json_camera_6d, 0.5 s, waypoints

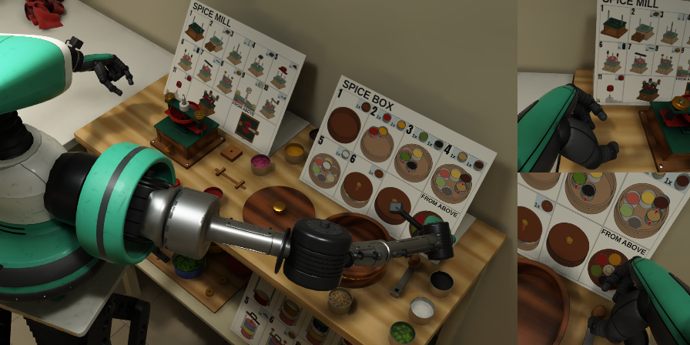R 352 165 1424, -24 53 82, 62 -57 54, 26, tips 15 19 124, 15 75 125, 6 43 75, -10 40 66, -22 39 60. L -376 -242 1755, 59 74 33, -47 65 -60, 21, tips 15 -22 124, 15 -72 125, 6 -43 74, -10 -40 66, -22 -39 60. Base. Camera 1231, 0 -69 -72
{"right": {"position": [0.352, 0.165, 1.424], "rotation": [-0.748, -0.635, 0.193, 0.620, -0.566, 0.543], "gripper": 0.026, "thumb": [0.015, 0.019, 0.124], "index": [0.015, 0.075, 0.125], "middle": [0.006, 0.043, 0.075], "ring": [-0.010, 0.040, 0.066], "little": [-0.022, 0.039, 0.060]}, "left": {"position": [-0.376, -0.242, 1.755], "rotation": [0.654, -0.207, -0.728, -0.468, 0.646, -0.604], "gripper": 0.021, "thumb": [0.015, -0.022, 0.124], "index": [0.015, -0.072, 0.125], "middle": [0.006, -0.043, 0.074], "ring": [-0.010, -0.040, 0.066], "little": [-0.022, -0.039, 0.060]}, "base": [0.000, 0.000, 0.000]}

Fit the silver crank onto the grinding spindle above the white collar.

{"right": {"position": [0.373, 0.181, 1.423], "rotation": [-0.755, -0.632, 0.175, 0.610, -0.577, 0.543], "gripper": 0.026, "thumb": [0.015, 0.018, 0.124], "index": [0.015, 0.076, 0.125], "middle": [0.006, 0.044, 0.074], "ring": [-0.010, 0.040, 0.066], "little": [-0.021, 0.039, 0.059]}, "left": {"position": [-0.376, -0.242, 1.756], "rotation": [0.654, -0.207, -0.728, -0.468, 0.645, -0.604], "gripper": 0.022, "thumb": [0.015, -0.022, 0.124], "index": [0.015, -0.072, 0.125], "middle": [0.006, -0.044, 0.073], "ring": [-0.010, -0.040, 0.066], "little": [-0.022, -0.039, 0.060]}, "base": [0.000, 0.000, 0.000]}
